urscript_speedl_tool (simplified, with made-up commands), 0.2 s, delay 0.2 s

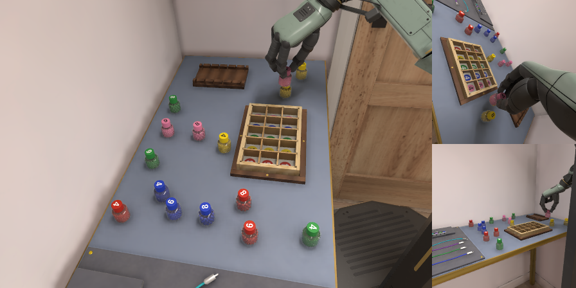R 143 455 708, -14 98 16, -92 -7 -39, 13, tips 19 39 149, 31 71 150, 8 70 149, -13 51 67. Base. Camera 574, -6 71 70, 100 8 0

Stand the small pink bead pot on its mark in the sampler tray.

speedl(in_tool([0.102, 0.033, 0.063, -0.03, -0.02, -0.09]), a=5)
rq_move(254)
set_thumb([0.000, 0.000, 0.000])
set_index([0.000, 0.000, 0.000])
set_middle([0.000, 0.000, 0.000])
set_ring([0.000, 0.000, 0.000])
set_base([0.000, 0.000, 0.00])
